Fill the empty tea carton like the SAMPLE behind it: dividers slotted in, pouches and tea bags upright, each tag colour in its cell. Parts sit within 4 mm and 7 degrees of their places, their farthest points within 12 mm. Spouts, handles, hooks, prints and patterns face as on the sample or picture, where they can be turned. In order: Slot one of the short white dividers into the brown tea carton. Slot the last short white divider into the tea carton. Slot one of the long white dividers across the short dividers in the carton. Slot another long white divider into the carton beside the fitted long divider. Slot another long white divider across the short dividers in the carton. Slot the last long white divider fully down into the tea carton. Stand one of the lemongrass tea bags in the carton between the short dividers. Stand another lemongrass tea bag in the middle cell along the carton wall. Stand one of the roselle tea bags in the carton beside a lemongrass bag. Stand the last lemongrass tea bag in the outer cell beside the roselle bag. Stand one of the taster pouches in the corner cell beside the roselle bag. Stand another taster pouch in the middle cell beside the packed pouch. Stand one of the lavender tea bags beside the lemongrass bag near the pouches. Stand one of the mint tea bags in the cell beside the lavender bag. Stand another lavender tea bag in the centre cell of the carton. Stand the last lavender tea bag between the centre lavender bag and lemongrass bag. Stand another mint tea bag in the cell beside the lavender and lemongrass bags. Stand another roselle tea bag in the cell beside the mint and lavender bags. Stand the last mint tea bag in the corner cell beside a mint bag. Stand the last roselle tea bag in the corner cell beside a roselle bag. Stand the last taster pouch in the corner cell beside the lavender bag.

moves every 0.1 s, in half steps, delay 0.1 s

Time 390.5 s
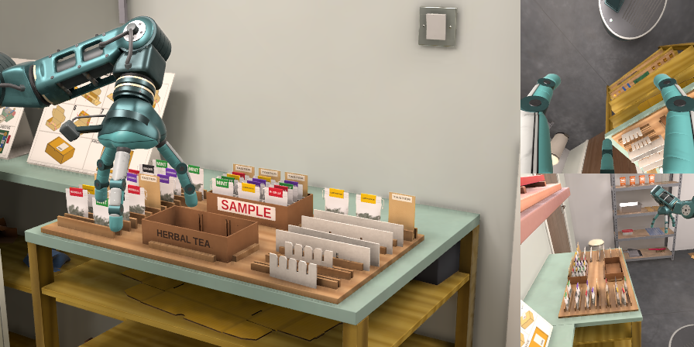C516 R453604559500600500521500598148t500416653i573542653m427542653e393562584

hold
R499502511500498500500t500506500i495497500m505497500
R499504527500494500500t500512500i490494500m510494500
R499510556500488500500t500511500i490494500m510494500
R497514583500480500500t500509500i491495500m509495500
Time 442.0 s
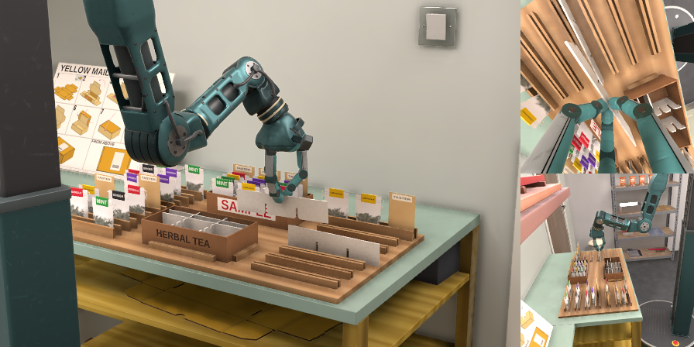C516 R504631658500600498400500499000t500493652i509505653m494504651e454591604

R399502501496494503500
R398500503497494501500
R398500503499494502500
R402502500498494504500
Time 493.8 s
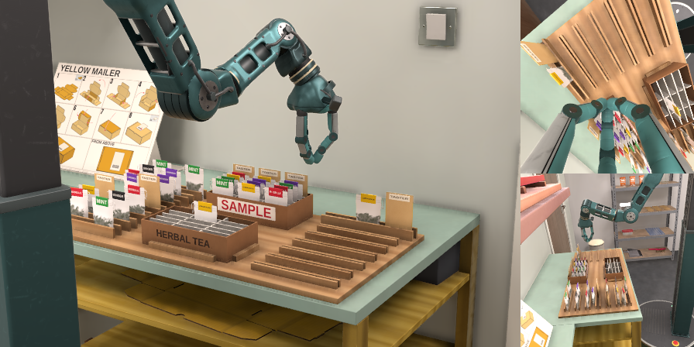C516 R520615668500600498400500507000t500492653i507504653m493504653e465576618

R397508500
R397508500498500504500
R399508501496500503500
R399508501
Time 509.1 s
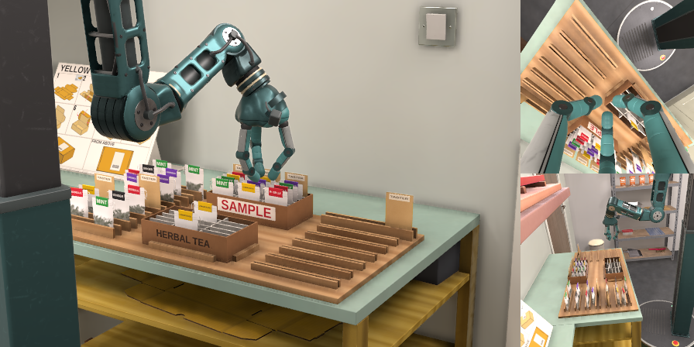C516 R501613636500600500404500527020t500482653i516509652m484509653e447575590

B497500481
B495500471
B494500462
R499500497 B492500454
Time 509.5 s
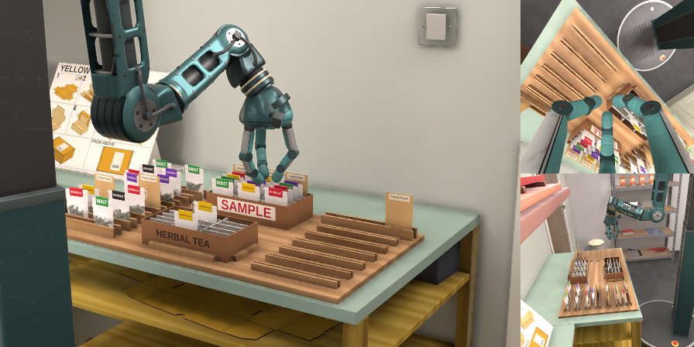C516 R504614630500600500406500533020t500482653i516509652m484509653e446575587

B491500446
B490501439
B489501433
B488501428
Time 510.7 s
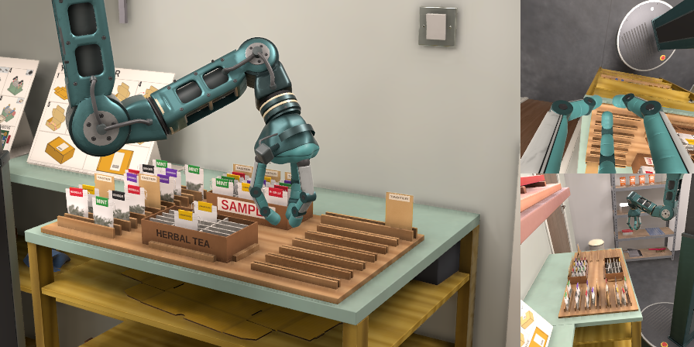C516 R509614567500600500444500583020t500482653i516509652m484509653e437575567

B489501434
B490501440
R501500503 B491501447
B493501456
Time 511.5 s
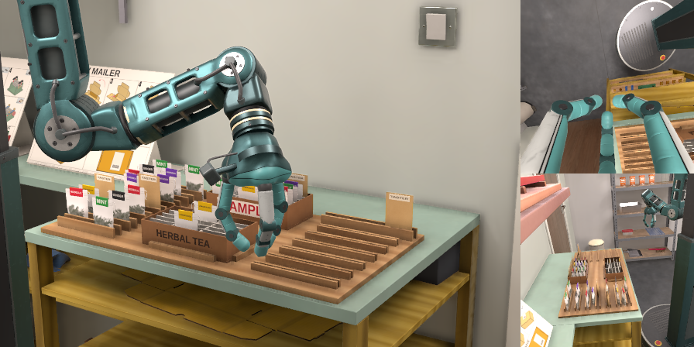C516 R498614540500600500471500596020t500482653i516509652m484509653e430575562

B496500502
B488500512
B478500523
R495498504 B468499534
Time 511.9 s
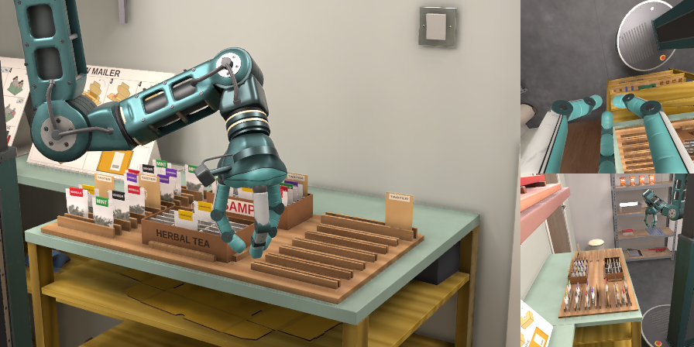C516 R496614542500600500470500595020t500482653i516509652m484509653e425575564

B459499544
B451498551
B444497557
B439497562
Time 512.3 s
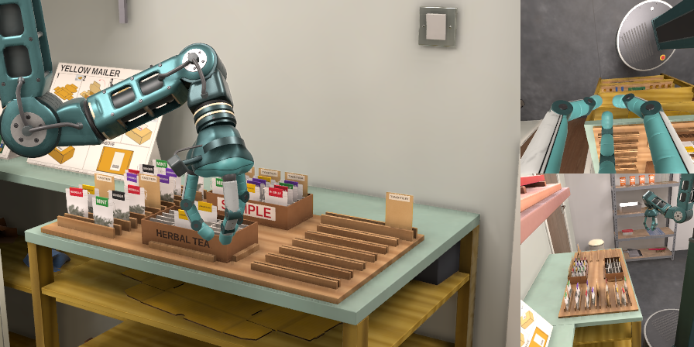C516 R480614560500600500457500590020t500482653i516509652m484509653e406575572

B435496564
R498498499 B433496568
R497498501 B432495568
B433496567
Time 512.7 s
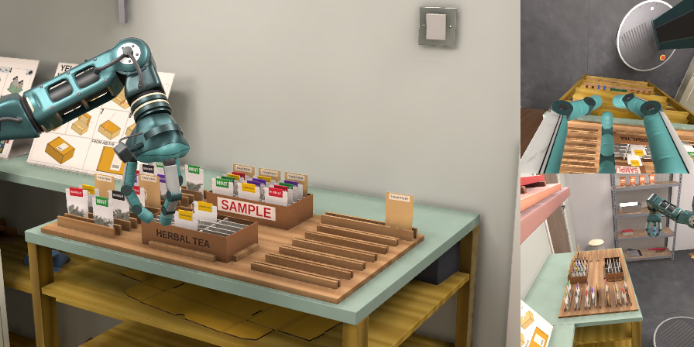C516 R452614582500600499440500580020t500482653i516509652m484509653e377575579

B435496564
B439496561
B444496556
R504502497 B451497548
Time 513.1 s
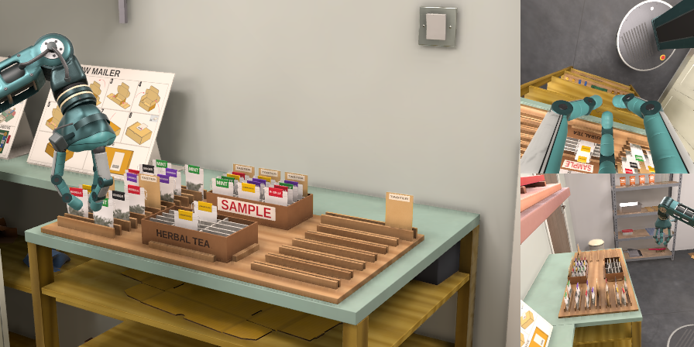C516 R421613597500600500426501567020t500482653i516509652m484509653e349575580

B458498539
B467498530
B477499522
B487499512
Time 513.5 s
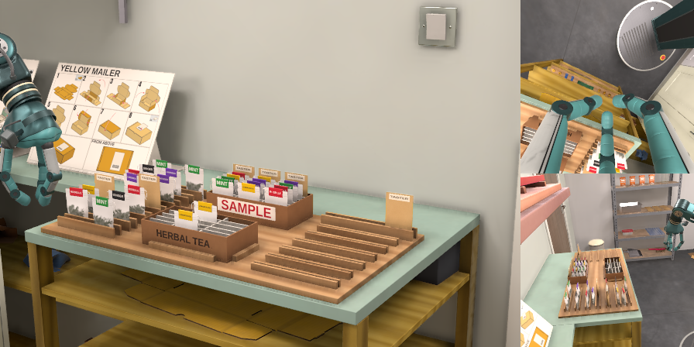C516 R401613603501600500419501558020t500482653i516509652m484509653e334575578

R507502499 B497499506
B508499511
B519500524
B529500541
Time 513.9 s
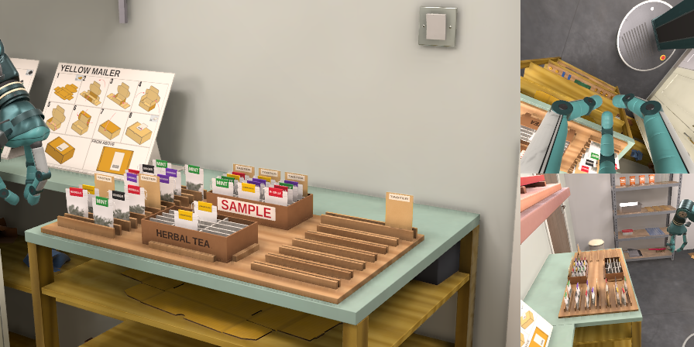C516 R401613605501600500417500556020t500482653i516509652m484509653e336575579

R504502505 B539501554
B547502564
B552503571
R502502505 B556504576
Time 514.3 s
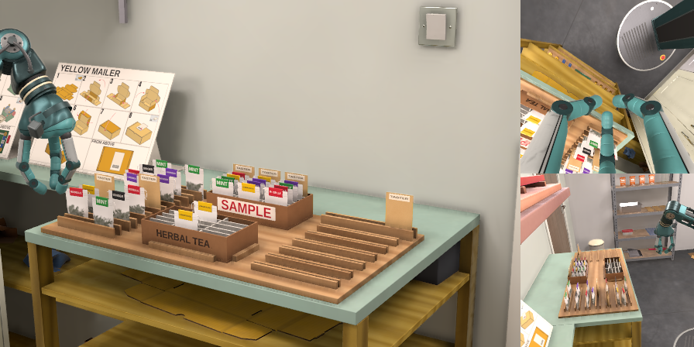C516 R410613626500600500410500543020t500482653i516509652m484509653e351575591

B559504579
B559505578
B557505576
B553504569
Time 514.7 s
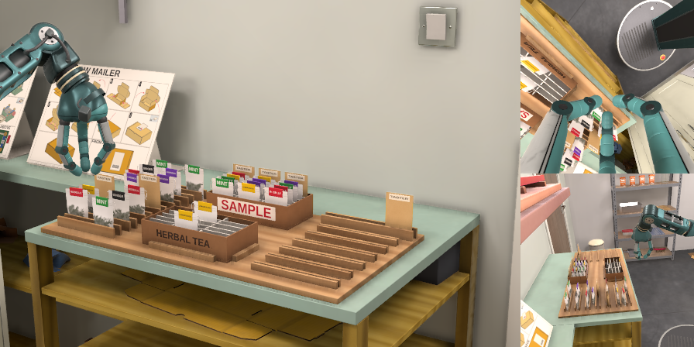C516 R417614658500600500402500521020t500482653i516509652m484509653e368575611

B547503559
R497498496 B540503550
B531502539
B520502524
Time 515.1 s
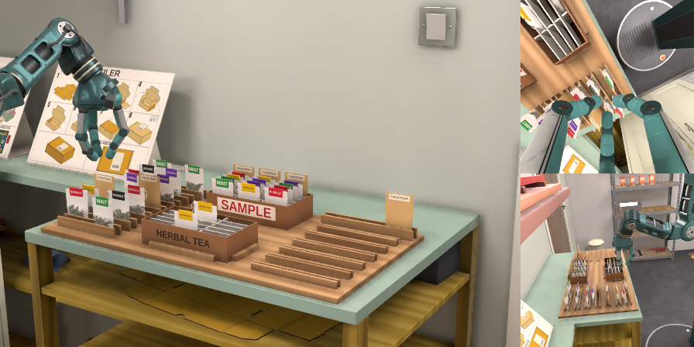C516 R418614684500600500400500503020t500482653i516509652m484509653e376575627

R498498495 B509501509
hold
hold
hold
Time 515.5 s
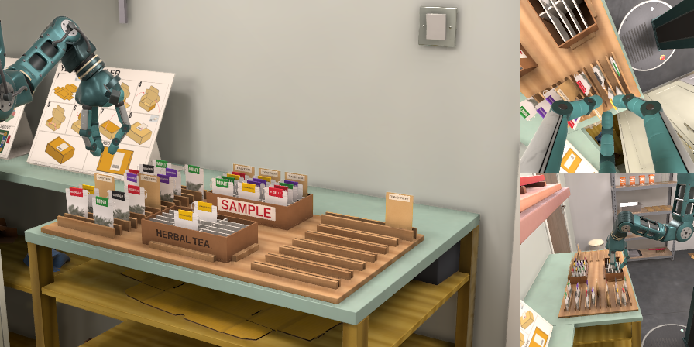C516 R418614688500600500400500501020t500482653i516509652m484509653e377575629

hold
hold
hold
hold
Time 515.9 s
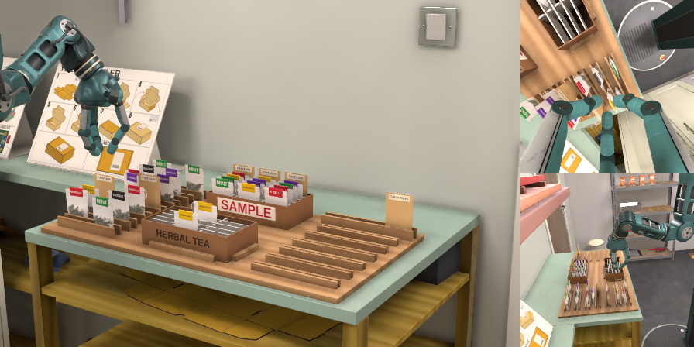C516 R418614688500600500400500501020t500482653i516509652m484509653e377575629

hold
R489508503500498500500 B500500500
R475520512500496500500
R456536521500492500500
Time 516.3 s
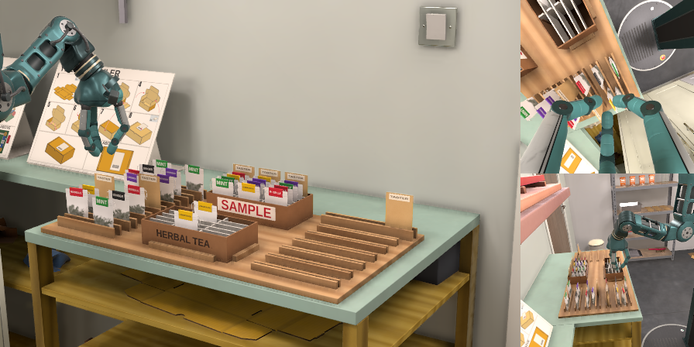C516 R416615688500600500400500500020t500482653i516509652m484509653e377575629

R442546530500490500500
R444544526500492500500
R457534520502494501500
R475520512
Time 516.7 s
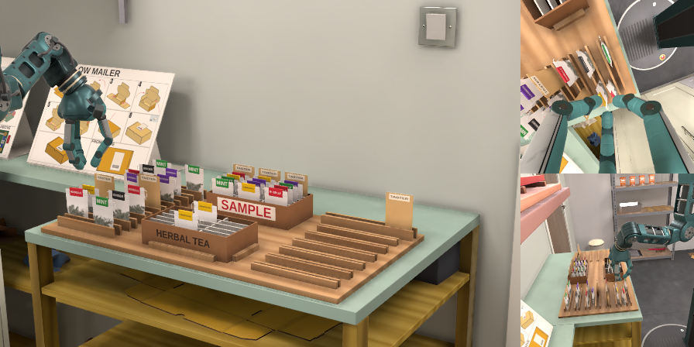C516 R405624694501600500400501494020t500482653i516509652m484509653e376575628

R491508504
hold
hold
R496512503499498502500t500503500i498499500m503499500
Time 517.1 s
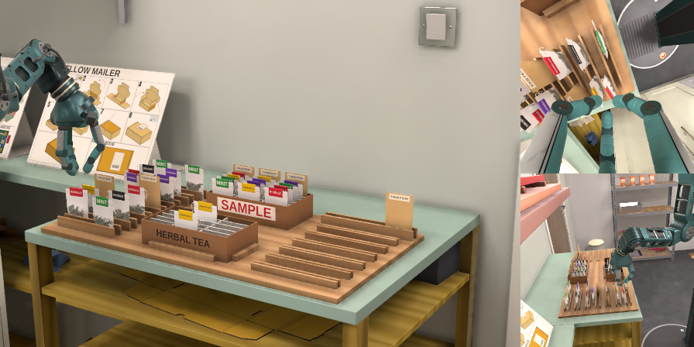C516 R403626695500600500400500493020t500482653i516509652m484509653e376575628

R493528505t500503499i497498499m504498499
R492540507500498500500t500506497i492496496m508496496
R495546504500498500500t500503500i497498500m503498500
R498540504t500503501i498499501m502499501
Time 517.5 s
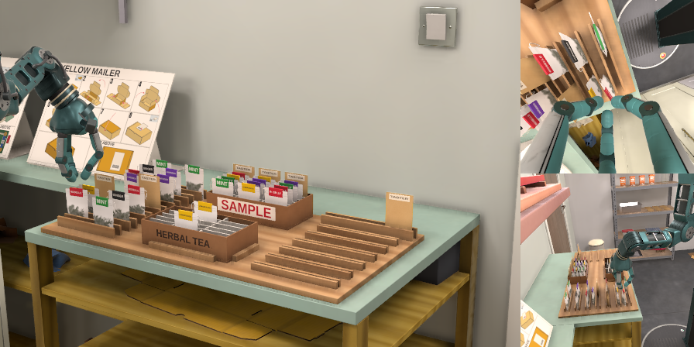C516 R401632696500600500400500491009t500487651i511506650m489506651e376575629

R499526502i499500502m501500502
R500512500t500504501i497498501m503498501
Rt500505500i496498500m504498500
Rt500501500i500500499m505497500
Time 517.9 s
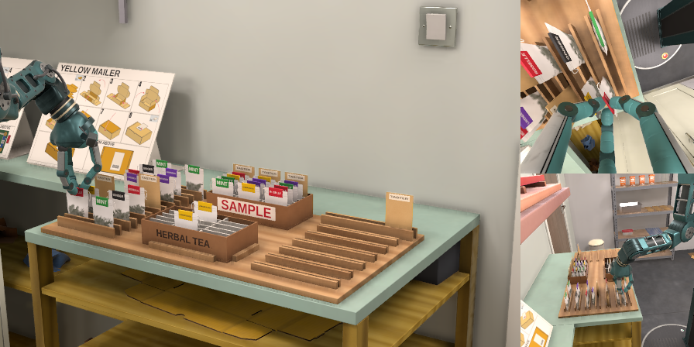C516 R401637696499600500400499491006t500489653i511506653m490506653e376575629

Ri500500499m505497499
R500498500t500504498i494496497m504498497
R500482500t500508496i489494495m507496495
R500462500t500511495i486492493m510494493
